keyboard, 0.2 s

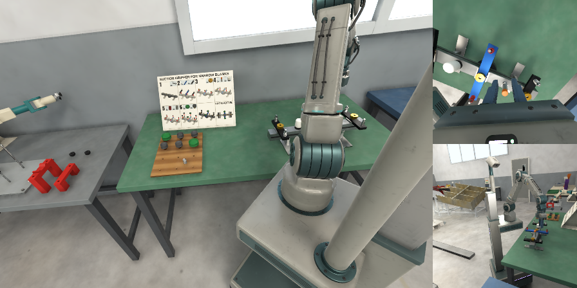R 466 462 824, 1 100 0, 81 -1 58, 29. Base. Camera 1451, -6 63 77, 100 9 0

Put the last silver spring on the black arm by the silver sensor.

> a53 f3 s12
